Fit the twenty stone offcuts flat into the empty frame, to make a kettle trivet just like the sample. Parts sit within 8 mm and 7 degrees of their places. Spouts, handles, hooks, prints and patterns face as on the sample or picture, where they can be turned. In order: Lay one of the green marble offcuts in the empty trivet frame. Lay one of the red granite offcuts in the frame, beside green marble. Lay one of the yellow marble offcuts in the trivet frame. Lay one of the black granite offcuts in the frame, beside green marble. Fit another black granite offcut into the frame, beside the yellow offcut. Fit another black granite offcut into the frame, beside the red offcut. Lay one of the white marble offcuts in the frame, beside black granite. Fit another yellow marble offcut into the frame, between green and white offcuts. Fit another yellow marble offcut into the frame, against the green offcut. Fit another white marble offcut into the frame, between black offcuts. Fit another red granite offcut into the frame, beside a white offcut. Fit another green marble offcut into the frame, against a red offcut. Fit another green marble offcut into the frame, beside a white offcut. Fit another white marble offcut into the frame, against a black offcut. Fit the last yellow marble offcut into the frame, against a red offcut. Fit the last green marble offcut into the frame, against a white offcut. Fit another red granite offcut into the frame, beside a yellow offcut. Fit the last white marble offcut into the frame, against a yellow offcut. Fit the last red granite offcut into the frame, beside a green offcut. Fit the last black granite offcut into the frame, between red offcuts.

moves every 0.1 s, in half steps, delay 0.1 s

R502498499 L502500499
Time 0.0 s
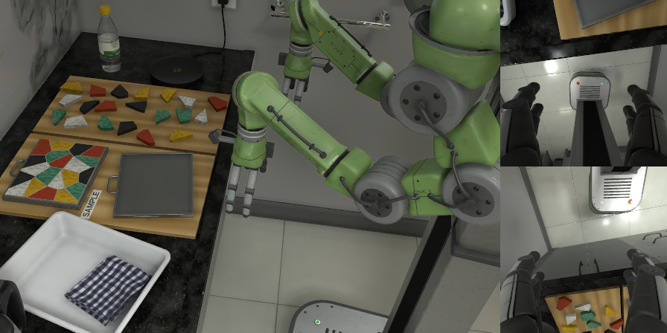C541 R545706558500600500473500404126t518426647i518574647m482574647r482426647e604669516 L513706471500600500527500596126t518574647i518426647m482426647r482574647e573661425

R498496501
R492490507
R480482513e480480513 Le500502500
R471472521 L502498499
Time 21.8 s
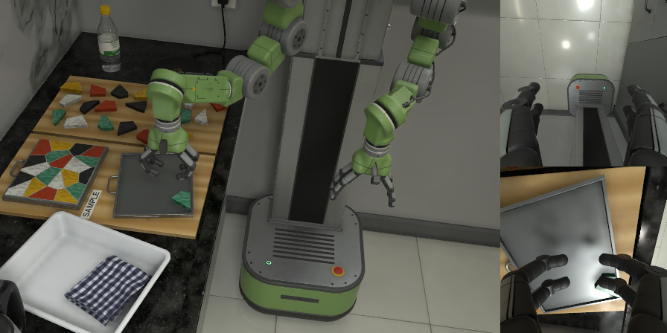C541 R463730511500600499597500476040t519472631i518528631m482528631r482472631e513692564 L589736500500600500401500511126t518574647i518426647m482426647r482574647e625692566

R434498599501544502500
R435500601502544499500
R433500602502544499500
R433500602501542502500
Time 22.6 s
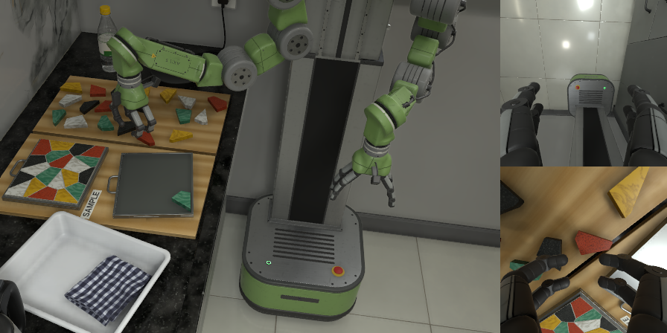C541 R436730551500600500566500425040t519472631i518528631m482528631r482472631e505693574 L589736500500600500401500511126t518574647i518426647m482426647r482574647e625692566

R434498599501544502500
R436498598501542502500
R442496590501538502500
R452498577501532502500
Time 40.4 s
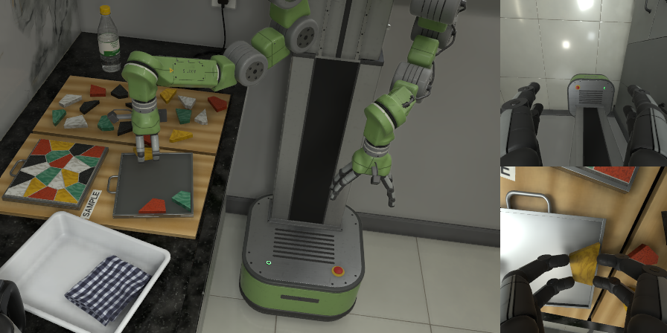C541 R450732526500600500481500598035t519474630i518525631m482521631r482478631e511686569 L589736500500600500401500511126t518574647i518426647m482426647r482574647e625692566

hold
hold
R502498503
hold
R502498503
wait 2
R501500502500498500500
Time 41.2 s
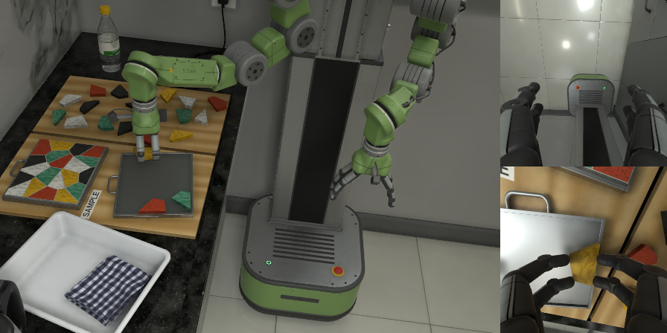C541 R450732526500600500481500598035t519474630i518525631m482521631r482478631e511686569 L589736500500600500401500511126t518574647i518426647m482426647r482574647e625692566

R499502503
R499506503500498500500
R501510502
R501510502
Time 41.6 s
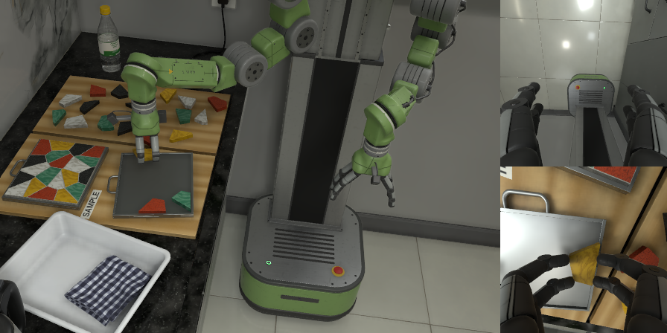C541 R449733526500600500479500598035t519474630i518525631m482521631r482478631e511687569 L589736500500600500401500511126t518574647i518426647m482426647r482574647e625692566

R501510502
R502510503
R502508503t500503498i500495498m500496498r500504498
R502504503t500501499i500498499m500499499r500501499
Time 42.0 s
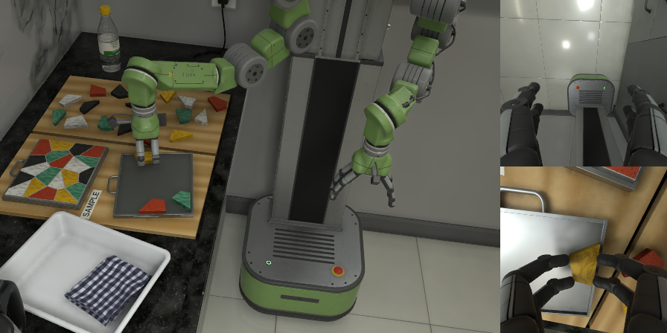C541 R449736526500600500479500598035t519474630i518525631m482521631r482478631e511688570 L589736500500600500401500511126t518574647i518426647m482426647r482574647e625692566

R502502503t500499500i500501500m500501500r500499500
Rt500498500i500502500m500502500r500498500
Rt500497500i500503500m500503500r500497500
Rt500496500i500504500m500508500r500493500
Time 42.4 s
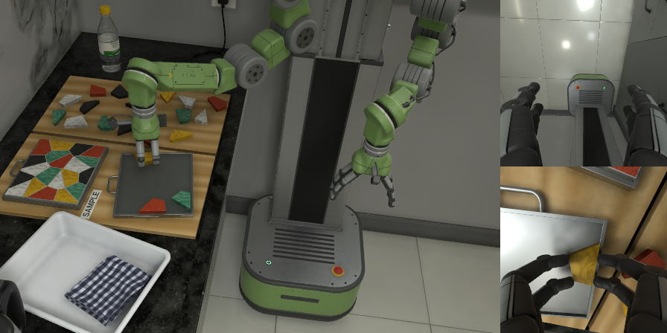C541 R449736527500600500479500598037t519473630i518526631m482522631r482477631e512688570 L589736500500600500401500511126t518574647i518426647m482426647r482574647e625692566

Rt500499501i500502500r500495500
Rm500505500
Rt500501500i500499500m500502499
hold
hold
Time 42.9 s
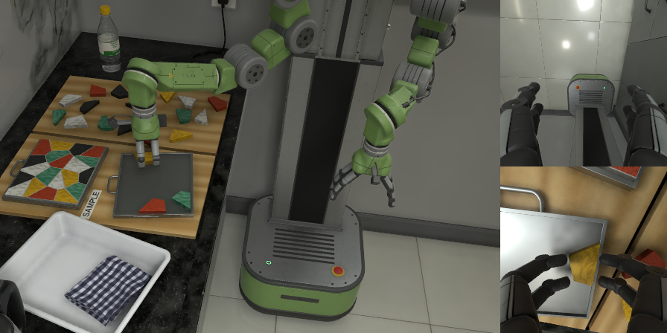C541 R449736527500600500479500598041t519471630i518528631m482529630r482472631e512688570 L589736500500600500401500511126t518574647i518426647m482426647r482574647e625692566

hold
R503492501
R501486502
R496482509500508500500
R489478518500516500500t500503500i500497500m500497500r500503500
R479478528500528500500t500505500i500495500m500495500r500505500
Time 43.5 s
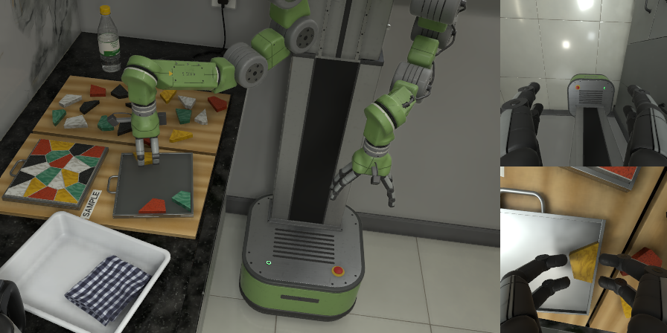C541 R449734527500600500482500598041t519471630i518528631m482529630r482472631e511687570 L589736500500600500401500511126t518574647i518426647m482426647r482574647e625692566

R467482539500542500500i500495500
R453484551500558500500t500501500i500499499m500499500r500501499
R446488563500570500500t500500499i500497498m500497499r500504498
R440492573500580500500t500499500i500499500m500498500r500501500
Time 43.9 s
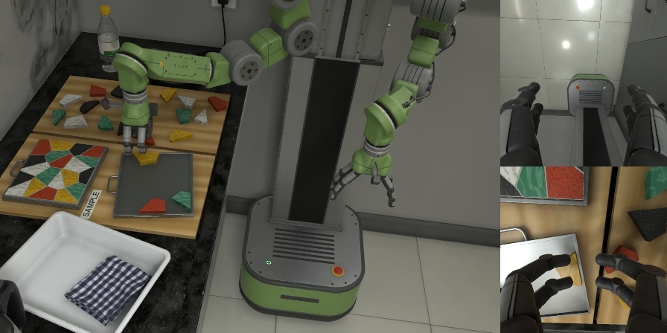C541 R442730535500600500512500599032t519476630i518524631m482524630r482476631e507686570 L589736500500600500401500511126t518574647i518426647m482426647r482574647e625692566

R436496577501584502500i500499500m500499500r500502500
R434498578501586502500t500502500i500495499m500496499r500504499
R432498579501586502500t500501500i500499500m500499500r500501500
R432498579501586502500t500503499i500497499m500496499r500503499
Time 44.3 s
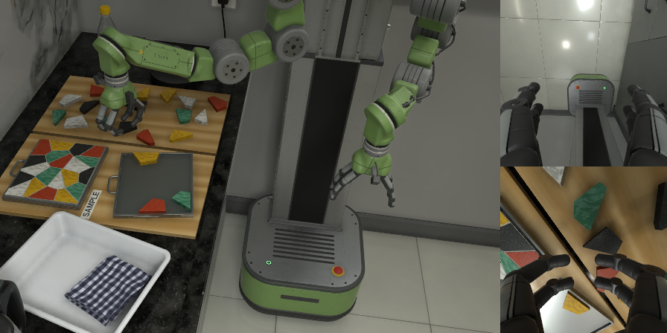C541 R428730551500600500568500574031t519475630i518522630m482523630r482478630e499687573 L589736500500600500401500511126t518574647i518426647m482426647r482574647e625692566

R433498577501586502500t500501500i500502501m500501501r500498501
R433498577501586502500t500501501
R435496576501584502500
R442496569499576503500
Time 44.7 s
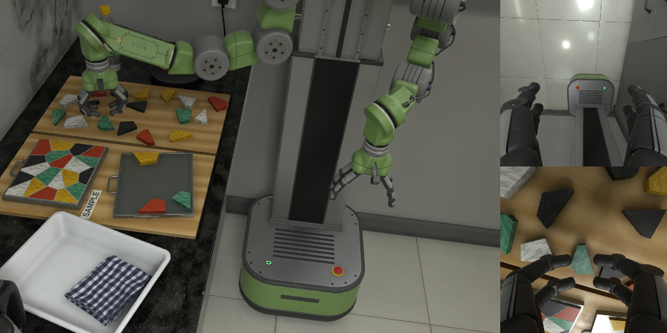C541 R412730568501600500598499518028t519478630i518521630m482521630r482479630e486687577 L589736500500600500401500511126t518574647i518426647m482426647r482574647e625692566

R451498560499566503500r500499500
R462504547501552502500
R469508535501540502500
R481510524501526502500
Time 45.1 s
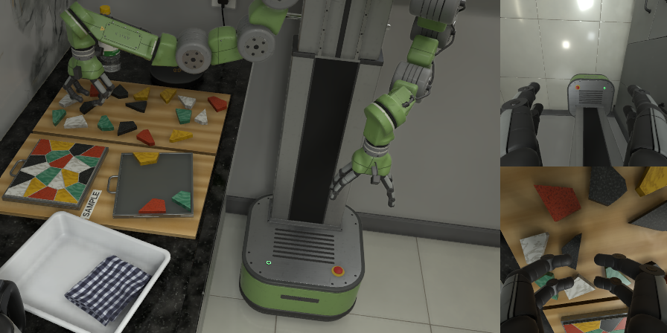C541 R401730580500600500595500468028t519478631i518522630m482522630r482478630e476685582 L589736500500600500401500511126t518574647i518426647m482426647r482574647e625692566

R492508514501516502500
R497506506
R501502502
R503500501
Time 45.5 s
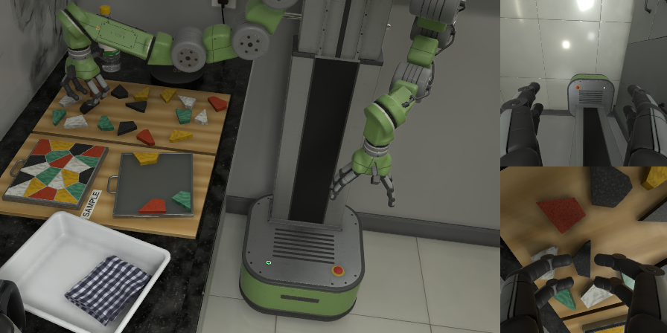C541 R398733584500600500589500455028t519478631i518522630m482522631r482477630e473686583 L589736500500600500401500511126t518574647i518426647m482426647r482574647e625692566

hold
hold
R503506501500502500500
R503512501500504500500
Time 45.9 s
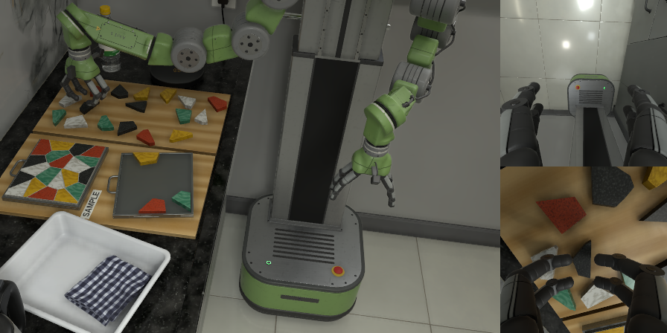C541 R398733584500600500589500455028t519478631i518522630m482522631r482477630e474686583 L589736500500600500401500511126t518574647i518426647m482426647r482574647e625692566

R503516501
R501518502498502501500
R501516502
R501510502t500503499i500498500m500497500r500503500
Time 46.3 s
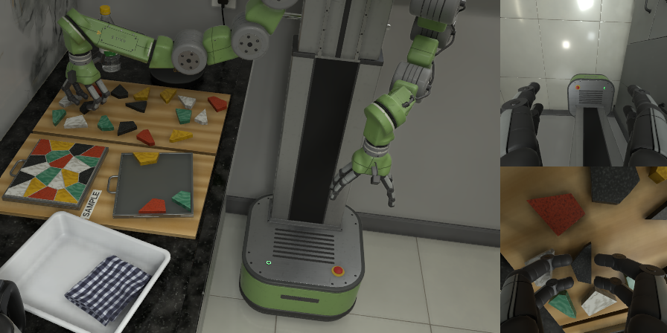C541 R398737584500600500588500453028t519478631i518522630m482522631r482477630e474688583 L589736500500600500401500511126t518574647i518426647m482426647r482574647e625692566

R503504501500500500500t500505499i500495500m500495500r500505500
Rt500505500
Ri500495500m500495500r500505500
Rt500502500i500495500m500495500r500505500
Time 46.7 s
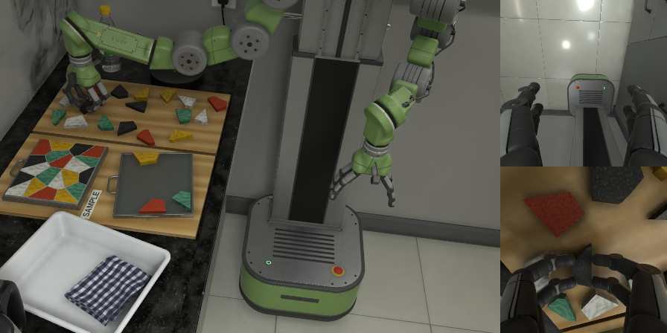C541 R398738584500600500588500453020t519482630i518518630m482518631r482481631e474688583 L589736500500600500401500511126t518574647i518426647m482426647r482574647e625692566

Rt500502500i500498500m500500499r500500499
Rt500499500i500499500m500499499r500502499
Rt500501498i500496498m500496498r500505497
Rt500502498i500495497m500494498r500507497
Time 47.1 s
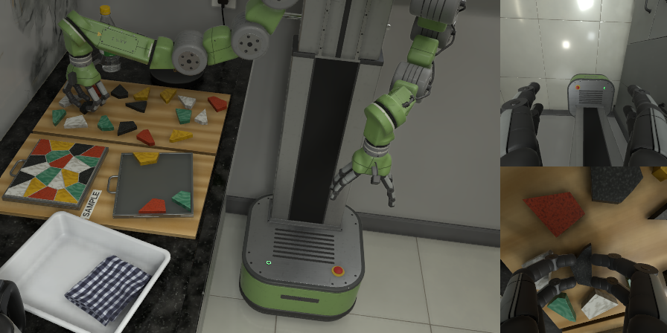C541 R398738584500600500588500453018t519483631i518517631m482517630r482481631e474688583 L589736500500600500401500511126t518574647i518426647m482426647r482574647e625692566

R501494502
R501488502
R501480502i500495498
R504476500
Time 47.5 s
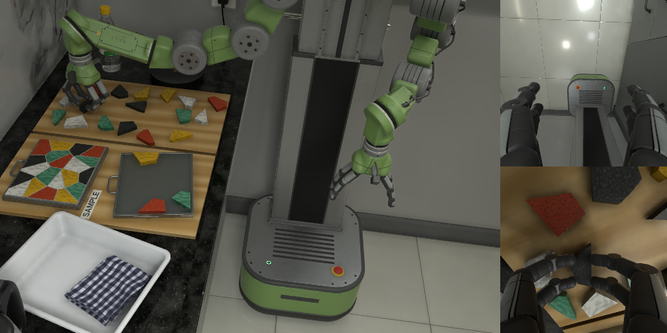C541 R398737584500600500588500453018t519483630i518516630m482517631r482481631e474688583 L589736500500600500401500511126t518574647i518426647m482426647r482574647e625692566

R510472494
R519472485500496500500m500494497
R532472471500494500500
R545476454500492500500
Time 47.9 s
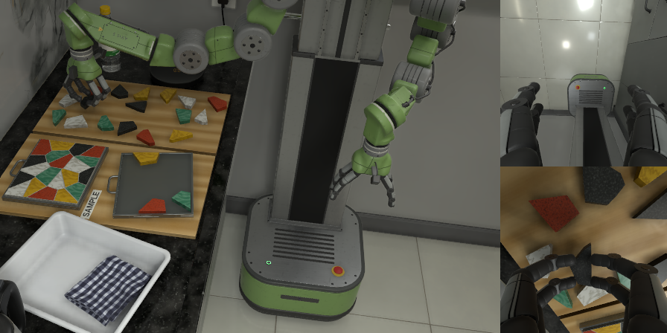C541 R400731582500600500589500455018t519483630i518516630m482517631r482481631e475686583 L589736500500600500401500511126t518574647i518426647m482426647r482574647e625692566

R562484438500488500500
R575490426499484498500
R586494415501482497500
R589498409501482497500
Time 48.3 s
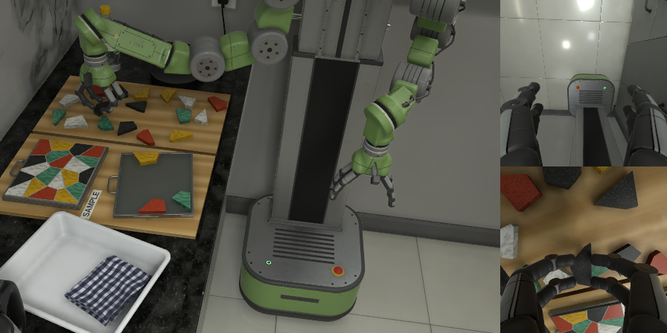C541 R416728565499600500594501465018t519483630i518516630m482517631r482481631e489690576 L589736500500600500401500511126t518574647i518426647m482426647r482574647e625692566

R592500407499482498500
R592500407499482498500
R592500407499482498500
R592500407499482498500
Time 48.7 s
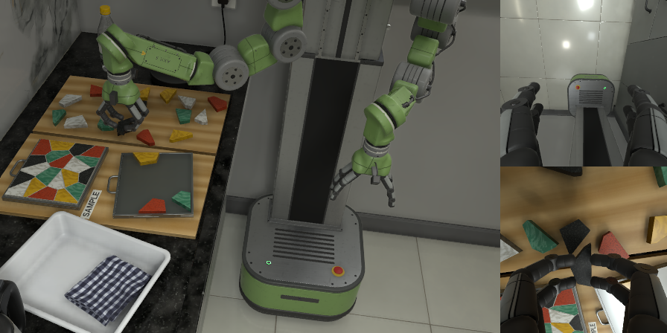C541 R433728547499600500597501476018t519483630i518516630m482517631r482481631e500692573 L589736500500600500401500511126t518574647i518426647m482426647r482574647e625692566

R592500407499480498500
R592498407499480498500
R592498407499482498500
R591498408499482498500
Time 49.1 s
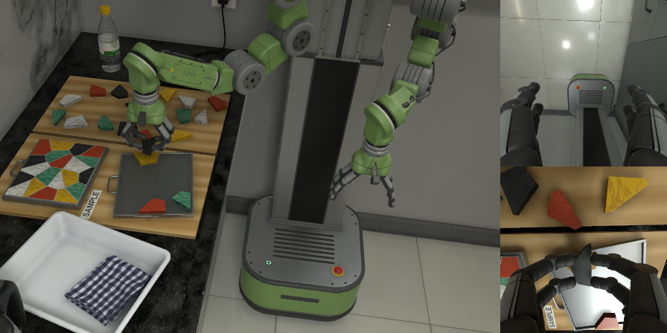C541 R452728527499600500599501490018t519483630i518516630m482517631r482481631e510693569 L589736500500600500401500511126t518574647i518426647m482426647r482574647e625692566

R584500416499484498500
R575500426499486498500
R561500441499488498500
R546500456497490499500
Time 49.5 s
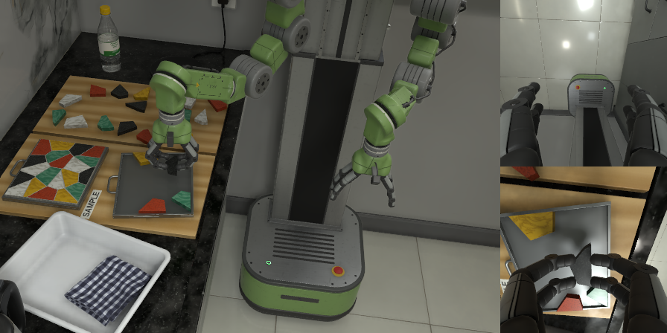C541 R469728509499600501600501501018t519483630i518516630m482517631r482481631e515693565 L589736500500600500401500511126t518574647i518426647m482426647r482574647e625692566

R532506471497494499500
R521510481499496498500
R512510489
R505510497
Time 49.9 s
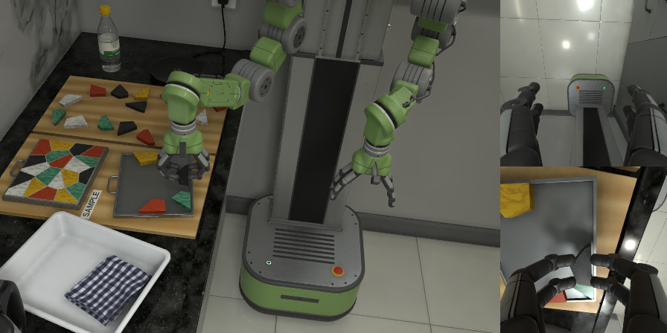C541 R475730503500600500600500506018t519483630i518516630m482517631r482481631e516695563 L589736500500600500401500511126t518574647i518426647m482426647r482574647e625692566

R502506499
Re508462514
hold
R502500503
hold
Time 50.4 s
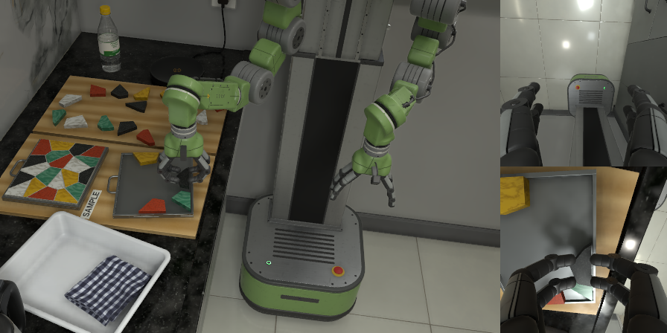C541 R475731503500600500600500506018t519483630i518516630m482517631r482481631e516696562 L589736500500600500401500511126t518574647i518426647m482426647r482574647e625692566

hold
hold
R502498503
R503500505
R503502505
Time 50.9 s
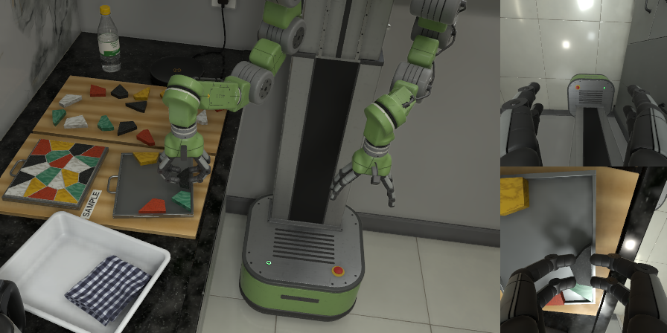C541 R476732503500600500600500506018t519483630i518516630m482517631r482481631e516696562 L589736500500600500401500511126t518574647i518426647m482426647r482574647e625692566

R503504505e502500503
R502506503e502500503
R501510502t500501499e502502503
R501512502e501504502
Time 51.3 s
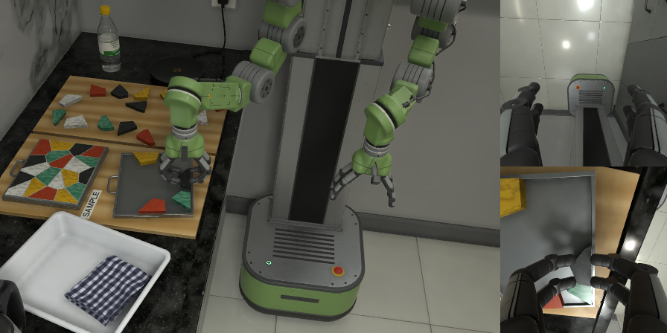C541 R476733504500600500600500506018t519483630i518516630m482517631r482481631e517697563 L589736500500600500401500511126t518574647i518426647m482426647r482574647e625692566

R503512501e502504503
R503510501i500496498e504502503
R504508500t500501500i500497499m500495498r500506498e504500503
Ri500499500m500498499r500502499e503498501
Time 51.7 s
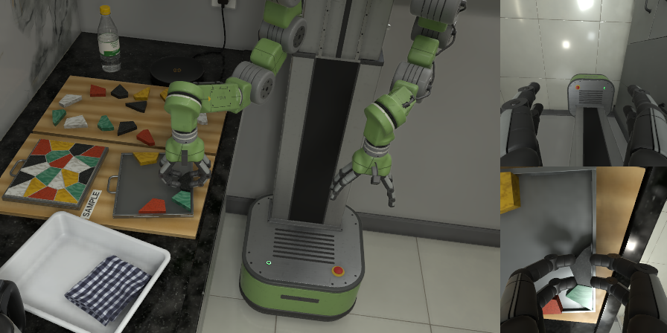C541 R476736503500600500600500506018t519482630i518516630m482517631r482481631e517697564 L589736500500600500401500511126t518574647i518426647m482426647r482574647e625692566

R504502503t500499500i500501500m500501500r500499500
R501500502t500498500i500502500m500502500
Rt500497500i500503500m500503500r500497500
R501498502t500497500i500505500m500505500r500497500
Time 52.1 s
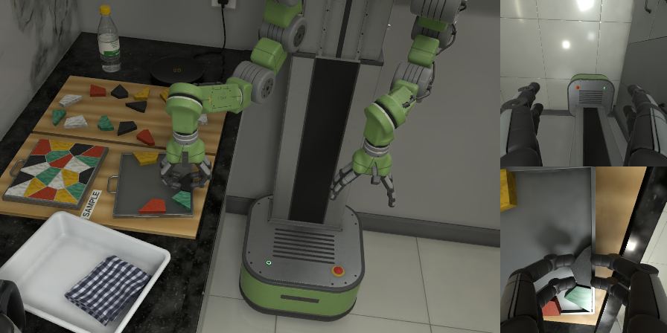C541 R476736503500600500600500506020t519481630i518517630m482518631r482480631e517697564 L589736500500600500401500511126t518574647i518426647m482426647r482574647e625691566

hold
Rr500499499
Rm500501500
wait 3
R501492502
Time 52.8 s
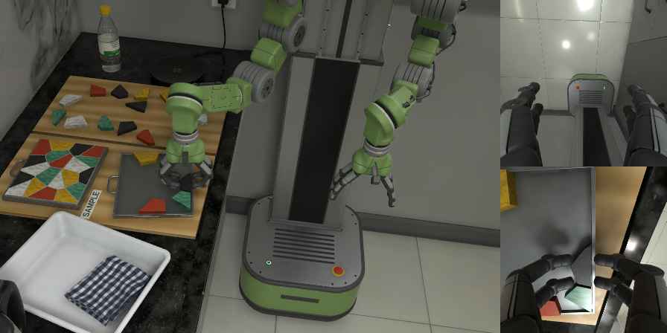C541 R476736503500600500600500506027t519479630i518522631m482522631r482478630e517697564 L589736500500600500401500511126t518574647i518426647m482426647r482574647e625691566

R499486503
R494482510500504500500
R487480519500508500500t499497500i500503500m500503500r500498500
R476480532500514500500t499494500i500505500m500505500r500495500
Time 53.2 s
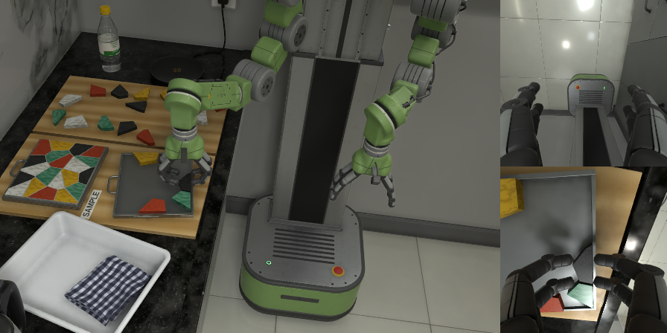C541 R475734505500600500600500504027t519479630i518522631m482522631r482478630e517696564 L589736500500600500401500511126t518574647i518426647m482426647r482574647e625691566

R465482545500520500500i500505500
R449484561500528500500t500497500
R438486574500534500500
R431490582500540500500
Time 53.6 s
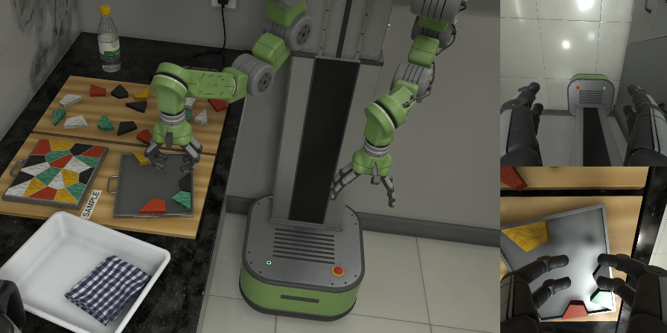C541 R466730515500600500599499486037t518473630i518527631m482527631r482473631e516694567 L589736500500600500401500511126t518574647i518426647m482426647r482574647e625691566

R430496587501542502500
R429500590501542502500
R429500590501542502500
R427500591501542502500
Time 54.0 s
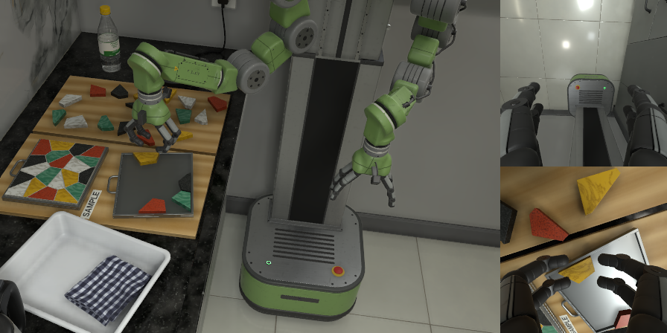C541 R451730534500600499590499457038t518473630i518527631m482527631r482473631e513694572 L589736500500600500401500511126t518574647i518426647m482426647r482574647e625691566

R429498590501542502500
R439498583502538499500
R448498571503532501500
R461504556501524502500
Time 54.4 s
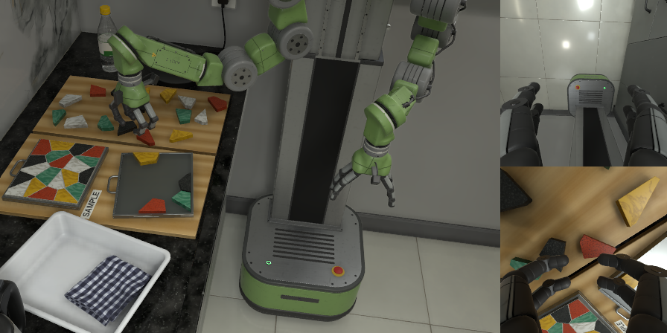C541 R436730552501600499573499432038t518473630i518527631m482527631r482473631e506693574 L589736500500600500401500511126t518574647i518426647m482426647r482574647e625691566

R470510544501518502500
R480512530501512502500
R489508518501508502500
R498504508
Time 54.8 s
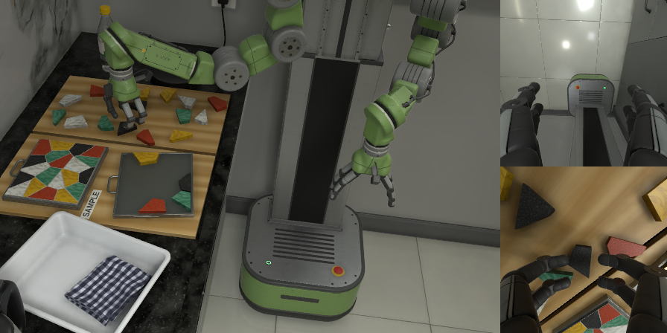C541 R430732560500600499565499424038t518473630i518527631m482527631r482473631e501695576 L589736500500600500401500511126t518574647i518426647m482426647r482574647e625691566

R502502503
R503500501
hold
hold
R503506501
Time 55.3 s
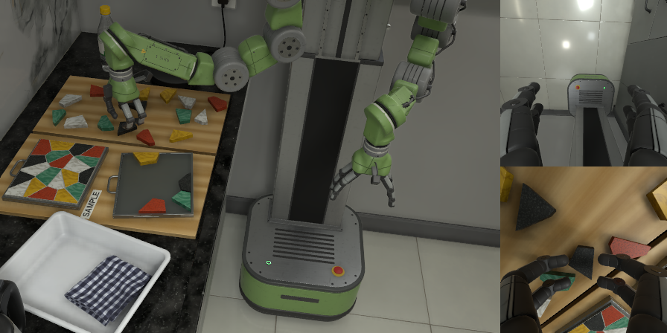C541 R430733561500600500564500423038t518473630i518527631m482527631r482473631e501695576 L589736500500600500401500511126t518574647i518426647m482426647r482574647e625691566

R503512501
R503516501
R503518501e504504503
R503516501e504502503
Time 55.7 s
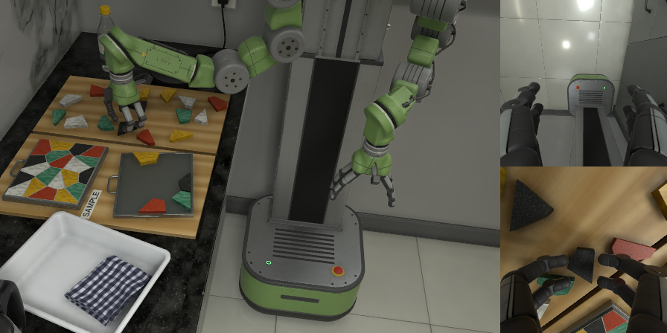C541 R430736561500600500564500423038t518473630i518527631m482527631r482473631e501697576 L589736500500600500401500511126t518574647i518426647m482426647r482574647e625691566

R501510502t500505500i500497500m500497500r500503500e501504502
R501504502t500507500i500495500m500495500r500505500e499504503
Re501500502
Rt500503500i500495500m500495500r500505500
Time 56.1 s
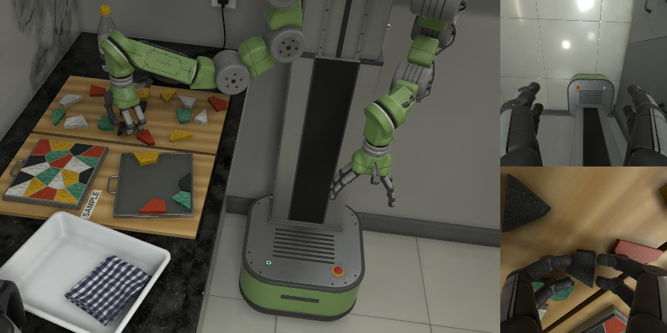C541 R430738561500600500564500423030t518478630i518524631m482524631r482476631e502698576 L589736500500600500401500511126t518574647i518426647m482426647r482574647e625691566

Rt500497500i500499500m500495500r500505500
R503500501m500495500r500505500
Ri500501500m500500499r500505500
Rt500501499i500497499m500498499r500502499
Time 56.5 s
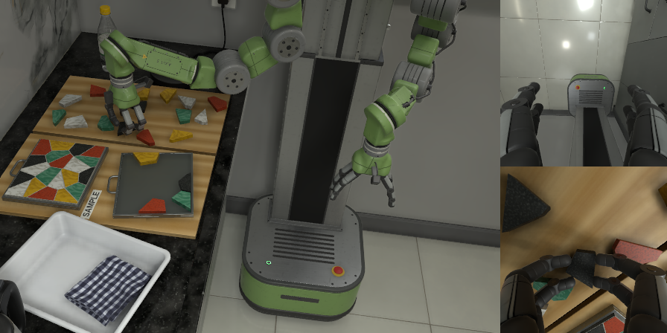C541 R430738560500600500564500423031t518476631i518523631m482520631r482480631e502697576 L589736500500600500401500511126t518574647i518426647m482426647r482574647e625691566

Rt500504498i500494497m500495497r500505497
Rm500494498
Rt500503499i500494498
Rt500502500i500496499m500496499r500503498
hold
R504494503
R504488503
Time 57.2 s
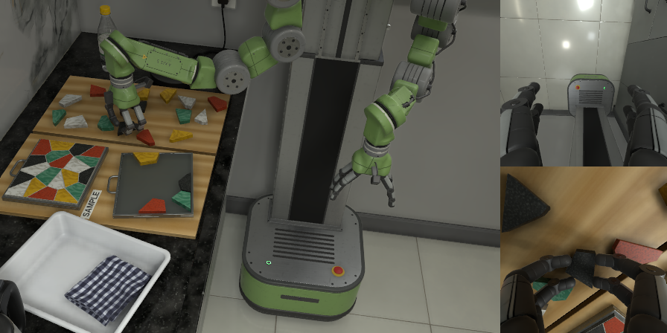C541 R430738561500600500564500423029t518477630i518522630m482520630r482480631e502697576 L589736500500600500401500511126t518574647i518426647m482426647r482574647e625691566

R501480502
R502476499
R504472491
R507470480t500503499r500505498
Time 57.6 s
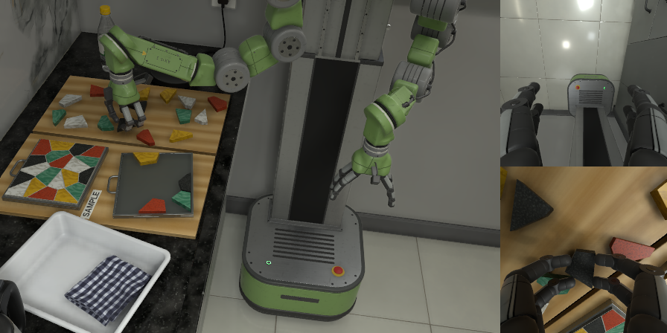C541 R430734560500600500564500423029t518477631i518522630m482520630r482480631e502696576 L589736500500600500401500511126t518574647i518426647m482426647r482574647e625691566

R511474462i500495498m500496498
R513478442500498500500t500504498m500495498
R517482420
R521488403500498500500
